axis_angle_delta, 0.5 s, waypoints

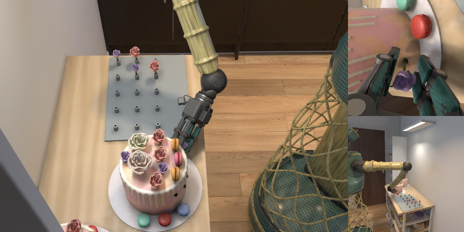R 583 -284 73, 78 30 -54, -61 19 -77, 31. Camera 1009 277 1169, -34 -49 -80, -82 58 0

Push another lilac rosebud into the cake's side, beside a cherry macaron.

position: -0.5 -0.1 0.3; rotation: -0.87 0.17 -0.46 0.6; gripper: 3.6
